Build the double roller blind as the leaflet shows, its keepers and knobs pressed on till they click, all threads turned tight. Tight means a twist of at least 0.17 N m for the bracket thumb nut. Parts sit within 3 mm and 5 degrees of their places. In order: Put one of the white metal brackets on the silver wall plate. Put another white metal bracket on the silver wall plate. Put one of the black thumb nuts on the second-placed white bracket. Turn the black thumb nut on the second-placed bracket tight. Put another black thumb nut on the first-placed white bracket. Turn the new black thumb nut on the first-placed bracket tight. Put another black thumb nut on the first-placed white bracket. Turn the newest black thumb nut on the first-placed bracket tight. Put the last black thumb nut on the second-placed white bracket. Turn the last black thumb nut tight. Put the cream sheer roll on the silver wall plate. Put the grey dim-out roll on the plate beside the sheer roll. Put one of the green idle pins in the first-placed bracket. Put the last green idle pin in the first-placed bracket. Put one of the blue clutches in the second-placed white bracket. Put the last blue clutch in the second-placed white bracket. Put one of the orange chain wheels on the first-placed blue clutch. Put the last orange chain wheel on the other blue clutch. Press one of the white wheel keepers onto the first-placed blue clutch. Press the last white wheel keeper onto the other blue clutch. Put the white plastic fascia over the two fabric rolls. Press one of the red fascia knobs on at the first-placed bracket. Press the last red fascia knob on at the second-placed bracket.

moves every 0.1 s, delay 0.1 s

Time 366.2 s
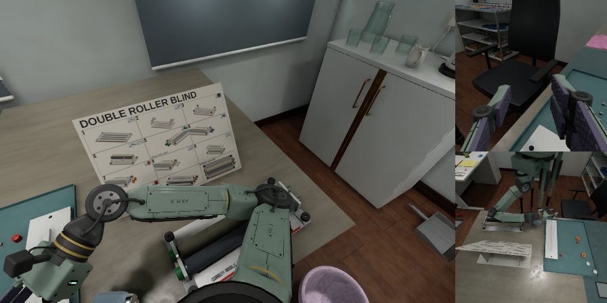C545 R418603257455528415412499547045e527617327 E502545

R456510514527494513500
R448512517532493516500
R445512518533491516500
R443512519535489516500
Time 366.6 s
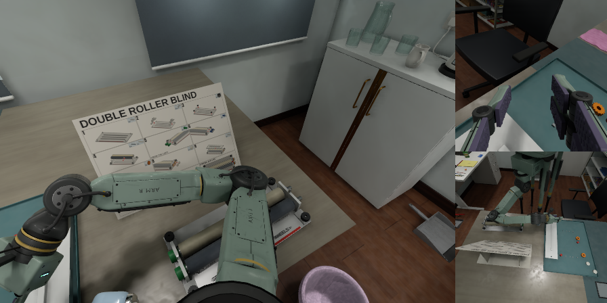C545 R399607263455550426411465531046e505603336 E502545

R442512519535486514500
R444512519534485512500
R444511519534483510500
R444511519534481508500
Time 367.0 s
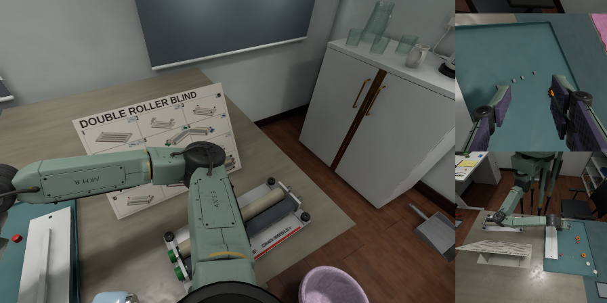C545 R375612271457573448418444488045e479586337 E502545

R444511519534480506500
R444512520533479504500
R444512520533477502500
R445512520532476499500
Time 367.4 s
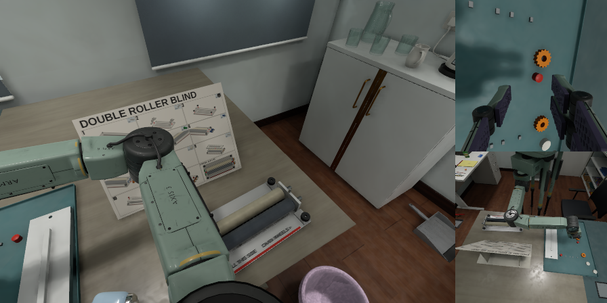C545 R351617279464589474434456440046e454572326 E502545

R446511519530476497500
R449510518528478496500
R459508515523482496500
R473504510516488497500
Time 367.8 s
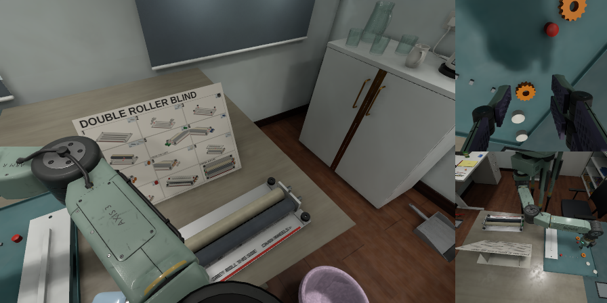C545 R329622287473596501459490409045e432567305 E502545

R487502506509494499500
hold
hold
hold
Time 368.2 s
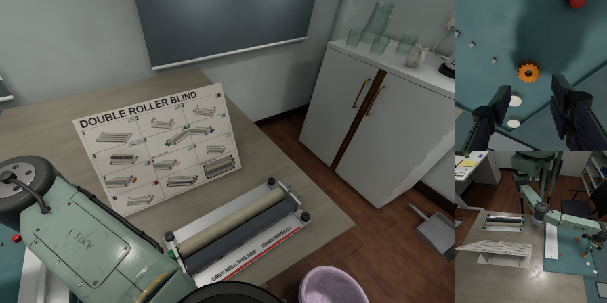C545 R324623288474596509466500406045e429566301 E502545

hold
R497513502
R495526504
R495529504
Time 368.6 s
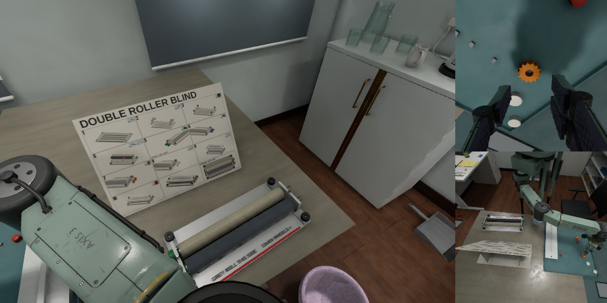C545 R323626289474596510466500406045e428569300 E502545

R497524503
R499519501
R500515501
R500509500
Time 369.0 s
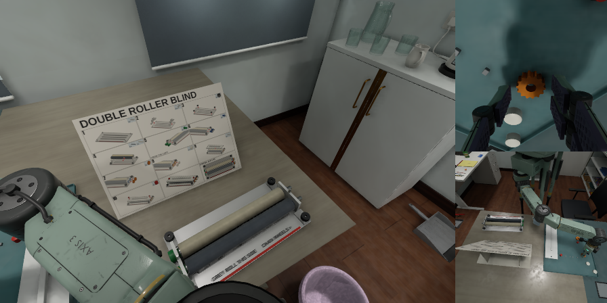C545 R322636290474596510466500406046e427573299 E502545

R500503500
R500500500
R500500500500500500460
R500500500500500500460
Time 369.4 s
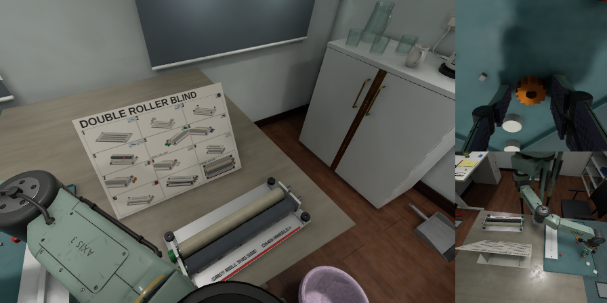C545 R322637290474596510466500406045e427574299 E502545

R500500500500500500460
R500500500500500500461
hold
hold
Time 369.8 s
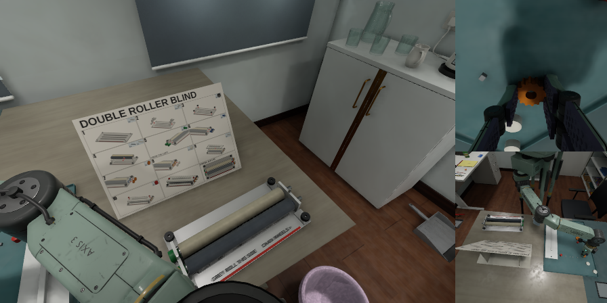C545 R322637290474596510466500406029e427574299 E502545

hold
hold
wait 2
R501488500499500500500
R506477501498502501500
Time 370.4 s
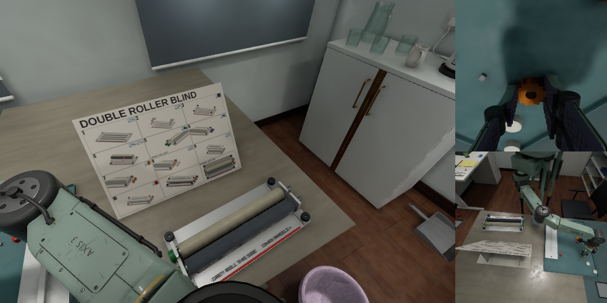C545 R322637290474596509466500406028e427573300 E502545

R521477504493508503500
R537486507487514506500
R550491510482518507500
R555492509480520507500
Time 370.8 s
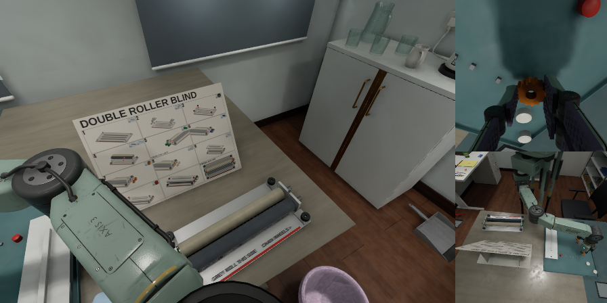C545 R333629292468595502454486413028e443570318 E502545

R556492509479520506500
R557493509478520505500
R558493509476520504500e571526532
R557493509476520503500
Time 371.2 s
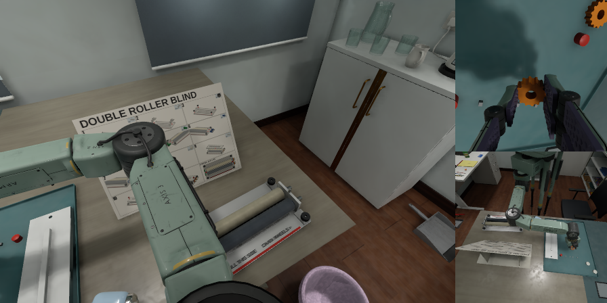C545 R357626296457589485434458438028e473577335 E502545

R556493509476518502500
R556493509475517501500
R557493510474517500500
R557493510474517499500
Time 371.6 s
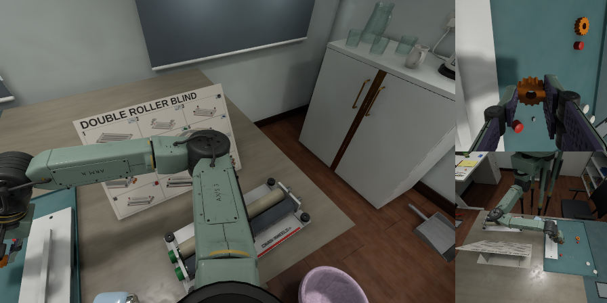C545 R381623300448579468424440476028e504590339 E502545

R556493509474515498500
R556492509474514497500
R557492509473513496500
R556493509473512495500
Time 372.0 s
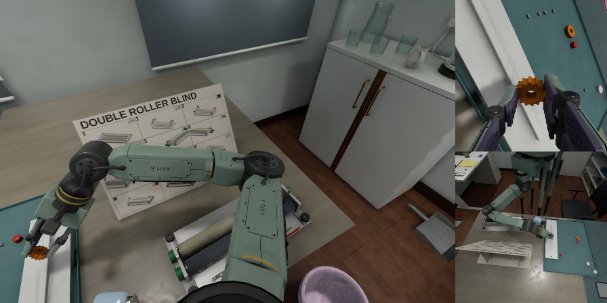C545 R405620303441566454421441516028e533602331 E502545

R556493509472511494500
R557492509471510493500
R557492510471509493500
R557492510471508492500
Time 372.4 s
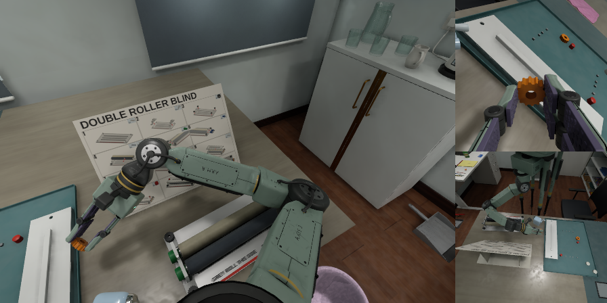C545 R429616307436550441423461550028e553611316 E502545

R556492510472507492500
R551493509475505492500
R541495507480503493500
R527496504486502495500
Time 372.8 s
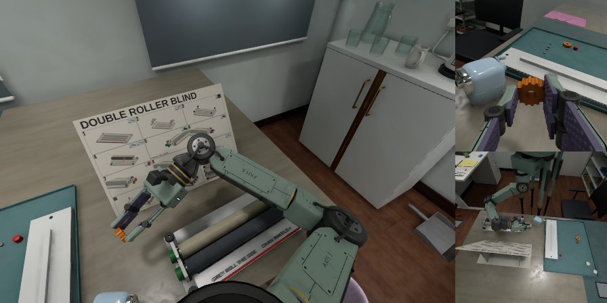C545 R451613311434532432426491567028e566614303 E502545

R513498503492501498500
hold
hold
R500500500
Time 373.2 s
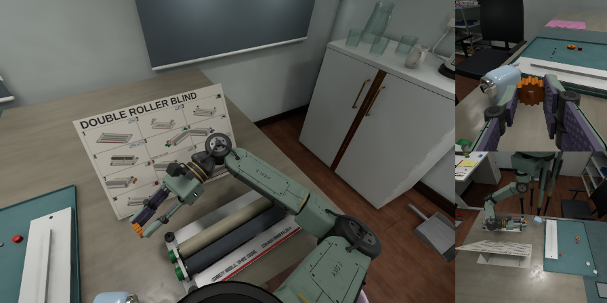C545 R456612312434527430427500568028e567614301 E502545

B500499499
B503495492
B507487480
B511477466
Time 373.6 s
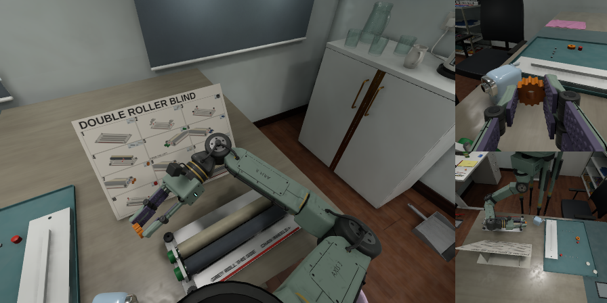C545 R457612312434528430427500568028e570614301 E502545

B514469454
R501500500 B515464448
B516464447
B515466450
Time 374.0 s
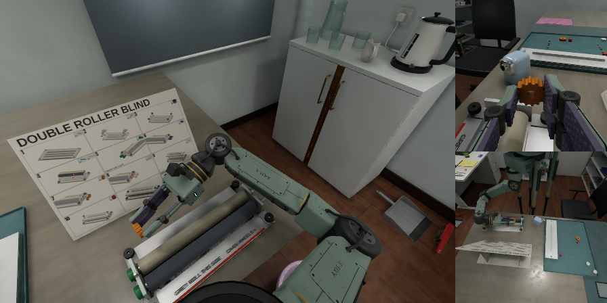C545 R456612312434527430427500568028e571614300 E502545

B513472457
B509479468
B505489483
hold
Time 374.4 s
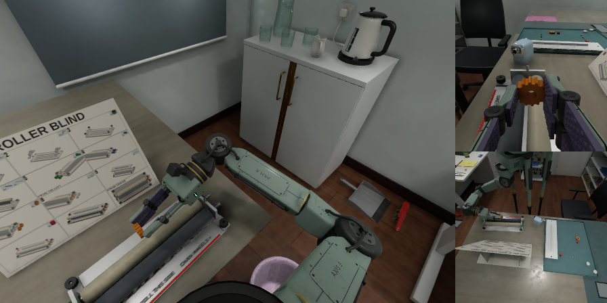C545 R456612312434527430427500569028e567614300 E502545

hold
hold
hold
hold
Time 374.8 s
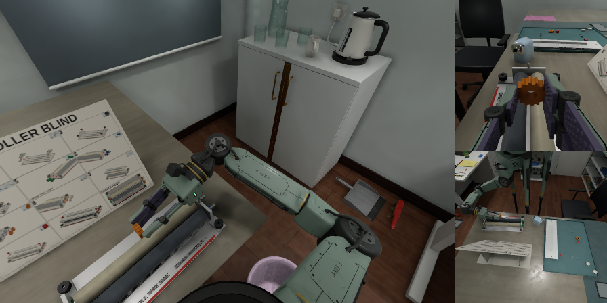C545 R456612312434528430427500568028e567614301 E502545

hold
R510493508
R521487518
R532487527
R539492533
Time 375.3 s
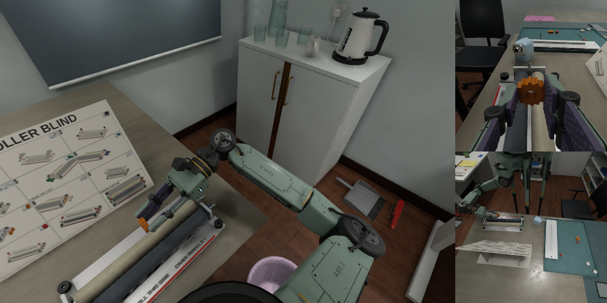C545 R462609317434528430427500569028e569611301 E502545

R542502536
R542512536
R541521535e500496503
R540528534e498497505
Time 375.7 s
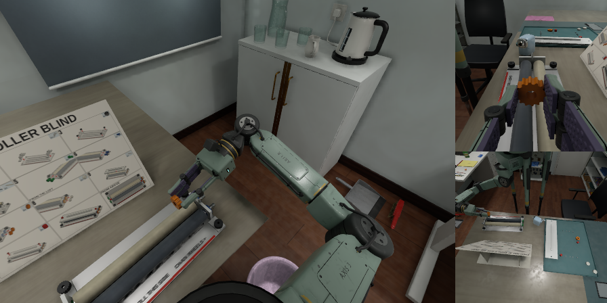C545 R480611332434527430427500569028e570609301 E502545

R536533530e498493507
R534538528e500481511
R529541525e497481514
R525541521e494485515
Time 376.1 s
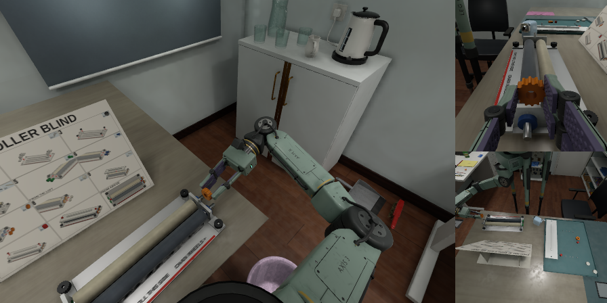C545 R495625345434527430427500569028e569604305 E502545

R519535516e493490513
R512524510e494494510
R505512505e496496506
hold
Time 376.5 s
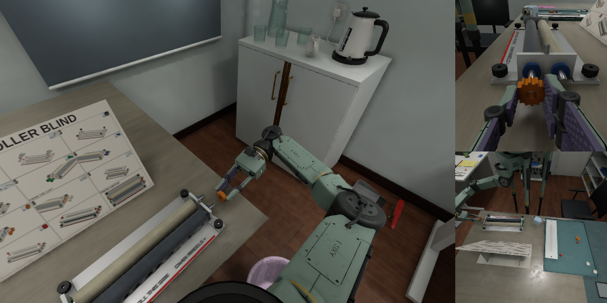C545 R502637351434527430427500569028e567601309 E502545

R500501500
hold
R499500499
R494500495
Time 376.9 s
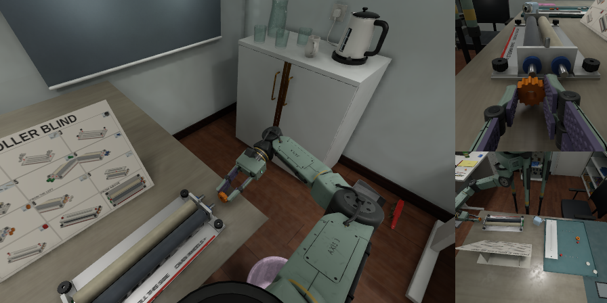C545 R502638351434528430427500568028e567601309 E502545

R490500490
R489500488500500499500
R491500490
R494500495
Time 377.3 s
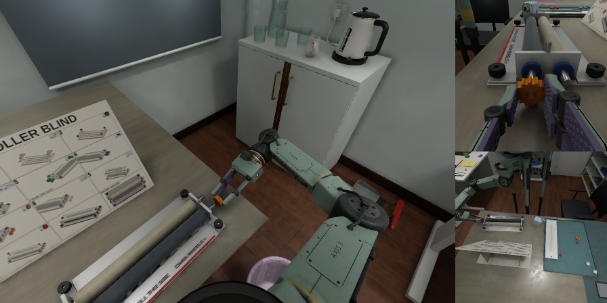C545 R498638347435528430427500568028e569602306 E502545

R498500499
hold
hold
R499500499
R498500497
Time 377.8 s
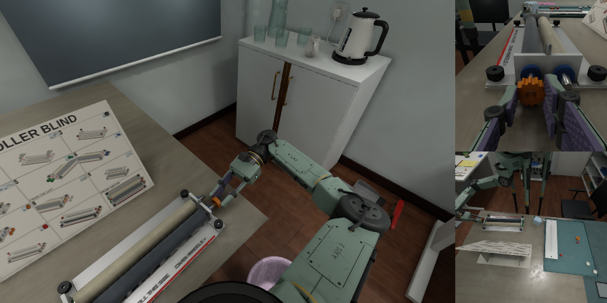C545 R497638346434528430427500569028e569602306 E502545

R497500496
R496500496
R496500496
R496500496
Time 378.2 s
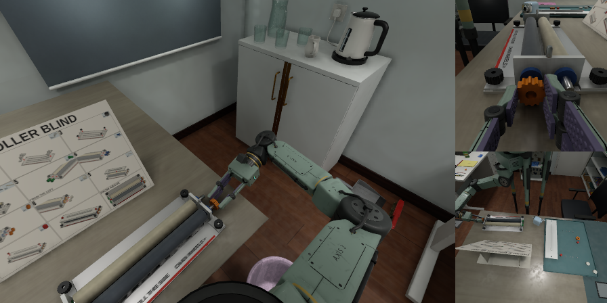C545 R496638344434528430427500568028e569602305 E502545

R496500496
R496500496
R496500496
R496500496
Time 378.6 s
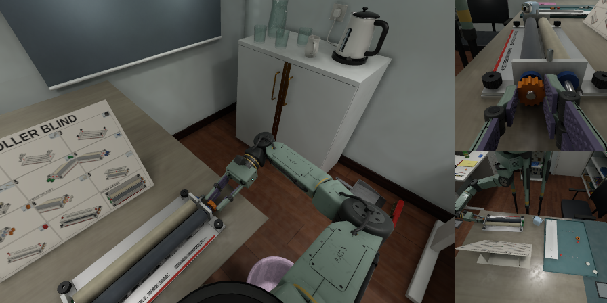C545 R494638343434528430427500569028e570603304 E502545

R497500496
hold
hold
hold
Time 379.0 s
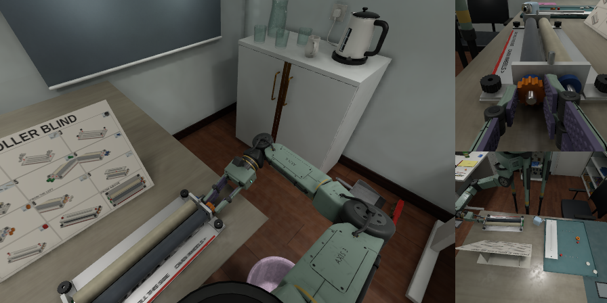C545 R493638342434528430427500568028e570603304 E502545

hold
hold
hold
R500500500500500500510
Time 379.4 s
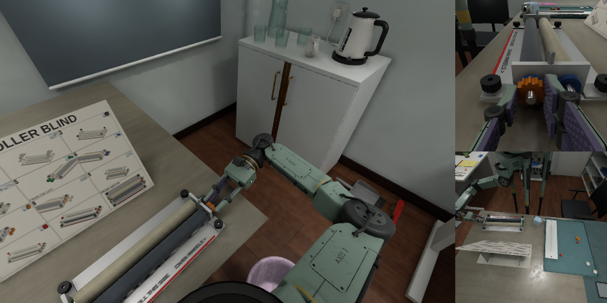C545 R493638342434528430427500568028e570603304 E502545

hold
hold
hold
hold
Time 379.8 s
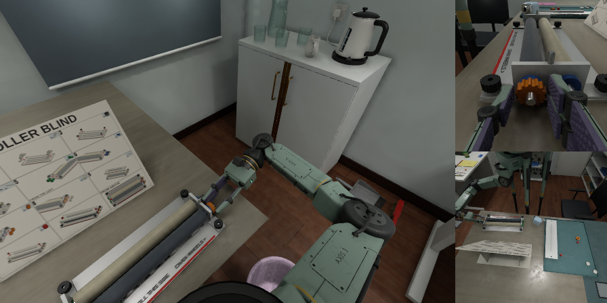C545 R493638342434528430427500568039e570603304 E502545

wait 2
R507496508
R514490515
R513478514
R506468507500499500507e503482505
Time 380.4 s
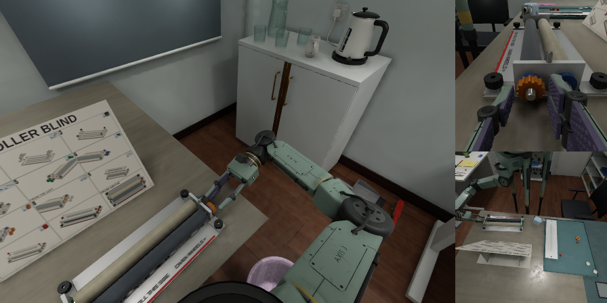C545 R497635346434528430427500569039e570600306 E502545

R492463495e507482499
R479465483e510485493
R469468474
R465474470
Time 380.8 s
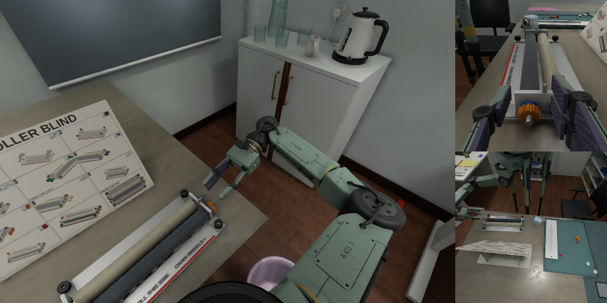C545 R492620342435529430427500568046e573594304 E502545

R462479468
R461483467e504497496
R460487466500501501500e502498498
R460492466e499503500
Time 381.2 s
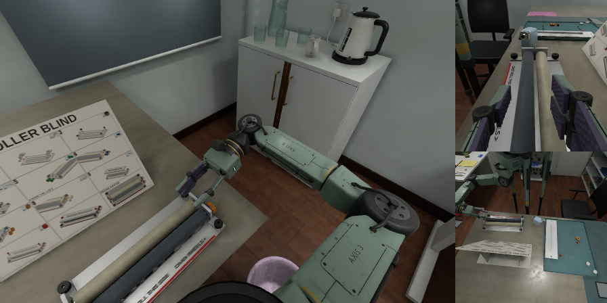C545 R476611328435529429426500568046e574592303 E502545

R461498467e497505502
R464503470
R472505477
R481506483
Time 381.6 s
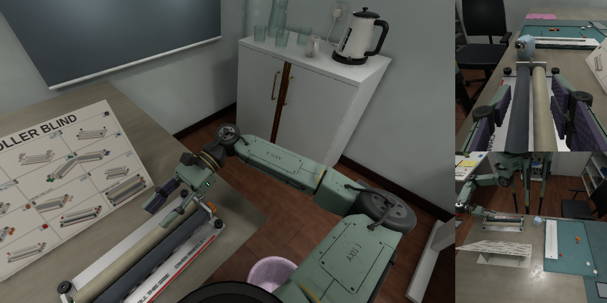C545 R460611315435529430427500568046e573594305 E502545

R491504492
hold
hold
hold
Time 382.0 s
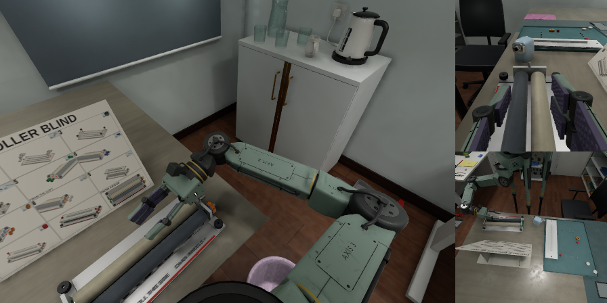C545 R457612312435528430427500568046e572595305 E502545

B496501503
B486502513
R499500499 B471503526
B456504539
B447504547
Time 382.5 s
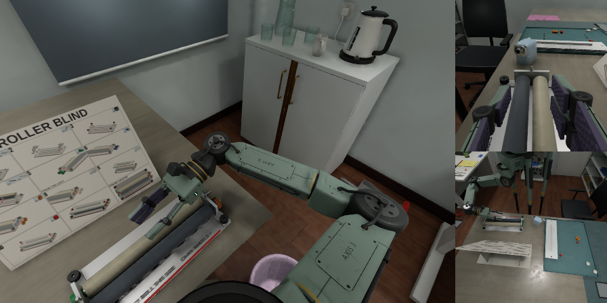C545 R456612312434528430427500568046e570595303 E502545

B441504553
B442504552
B446504548
B457503539
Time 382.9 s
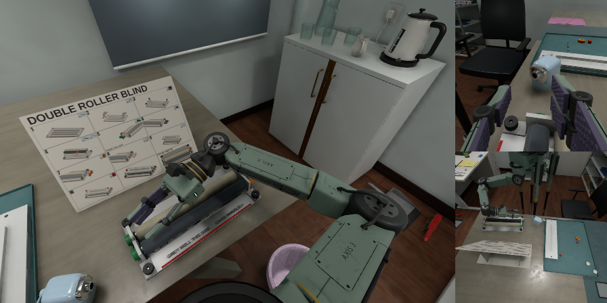C545 R456612312435528430427500568046e570595304 E502545

B469502528
B485501514
hold
hold
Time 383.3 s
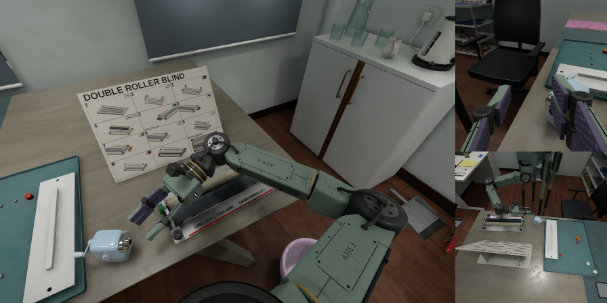C545 R456612312435529430427500568046e572595306 E502545

hold
hold
hold
hold
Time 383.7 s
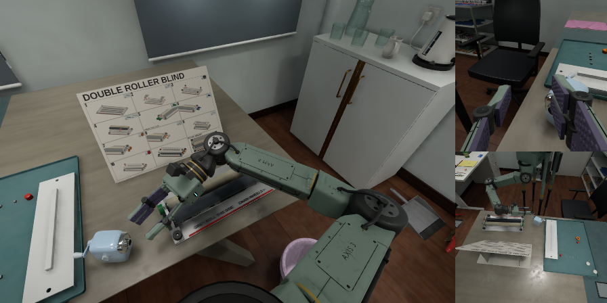C545 R456612312434528430427500568046e572595305 E502545

R487498506506499501500
R472497512512498503500
R459496518517497504500
R451495521520496505500e464485538
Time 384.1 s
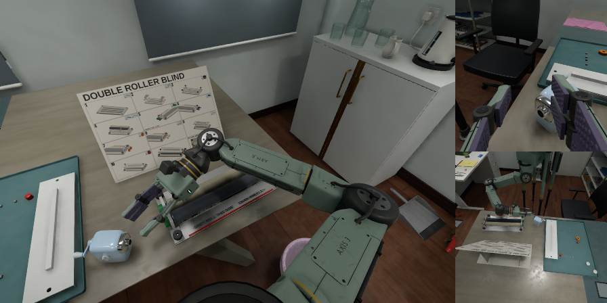C545 R449612315435534432426490566046e565594313 E502545

R446494521523495505500
R445496520524495505500
R444498518524495505500
R444499515523494504500
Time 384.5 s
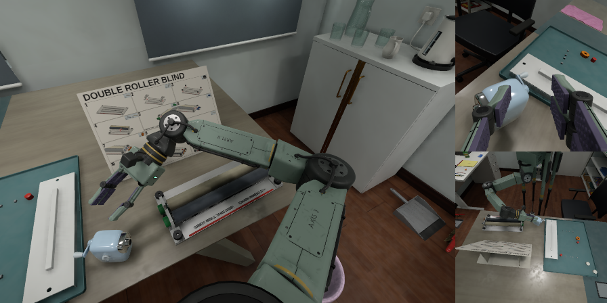C545 R426610324437551441422465553046e546586329 E502545

R443500512523493503500
R443500510523492503500e448473521
R442502507524491502500e444471518
R442503503524490502500
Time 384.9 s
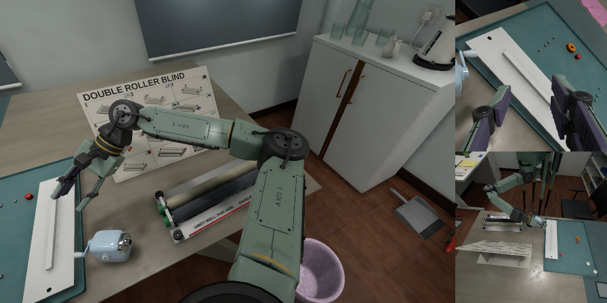C545 R402609329441566453419448529046e523576338 E502545

R442503499524488501500
R442504496525488500500
R444505491524487499500
R444506486525486498500
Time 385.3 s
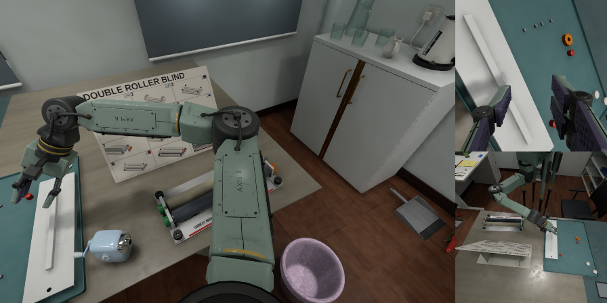C545 R378611328448579468417444494046e496567340 E502545

R447507482524485497500
R447507477524484496500
R452508473523484495500
R454510467522483494500
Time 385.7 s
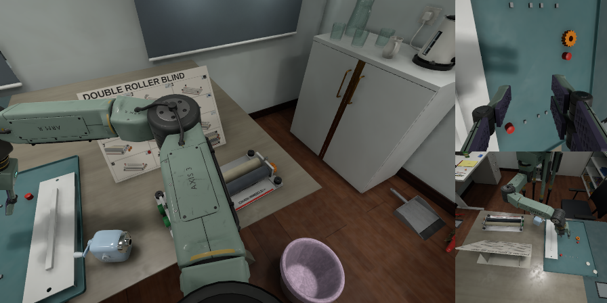C545 R356614320458590485420456458046e468559332 E502545

R459511463521483493500
R463513459521483492500
R469514458519483492500
R473514457517484491500
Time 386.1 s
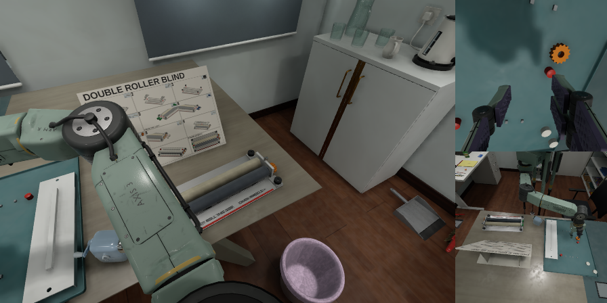C545 R339619304470595504432481430046e443556315 E502545

R481511468513489493500
R487507477509492496500
R494504490505496498500
hold
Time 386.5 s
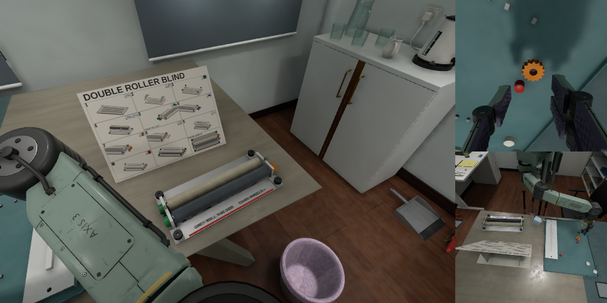C545 R331623291477596515443499418046e432557304 E502545

hold
hold
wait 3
R500500501
hold
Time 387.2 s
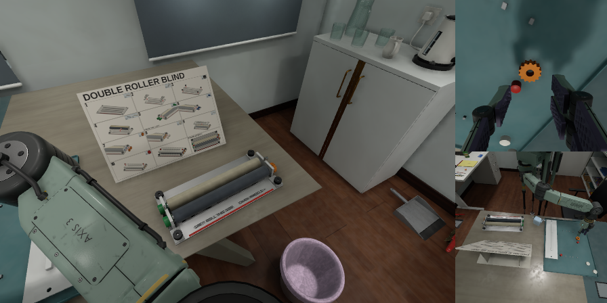C545 R331623291477596516443500418046e432557303 E502545

hold
hold
R498513502
R496526503
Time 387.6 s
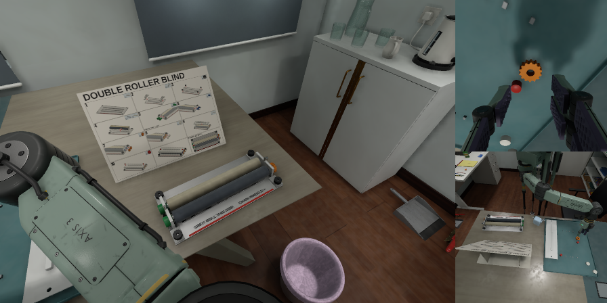C545 R331625292477596516443500418046e432558304 E502545

R496530503
R497523502
R499519501
R500515500
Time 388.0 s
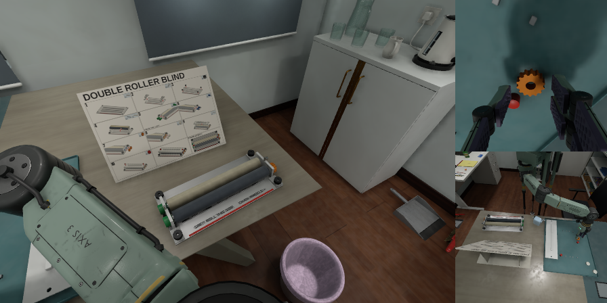C545 R329636293478596516443500418046e430564303 E502545

R500509500
R500503500
hold
R500499500500500500460
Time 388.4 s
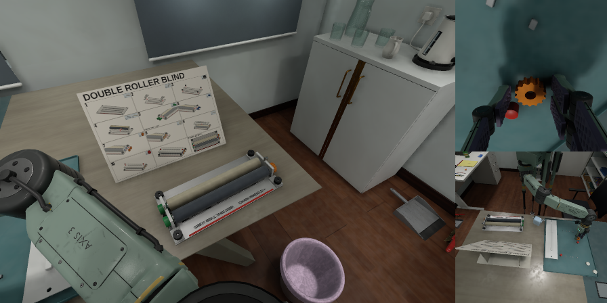C545 R329638293477596516443500418046e430565303 E502545

R500499500500500500460
R500500500500500500460
R500500500500500500461
hold
